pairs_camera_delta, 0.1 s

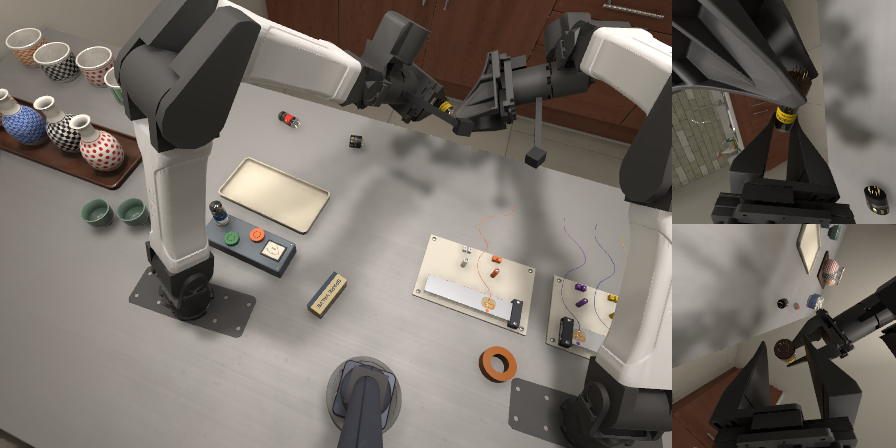R 219 -177 682, -89 7 46, -46 -14 -88, 48. L 189 -221 704, 55 -24 80, -50 68 54, 21. Camera 1446, 0 -51 -86

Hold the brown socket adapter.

R: position x=-6 y=+0 z=+4 rotation rx=+0.2 ry=+0.3 rz=-0.2 grip=-29 | L: position x=+0 y=+0 z=+0 rotation rx=-0.1 ry=-0.1 rz=-0.1 grip=-2
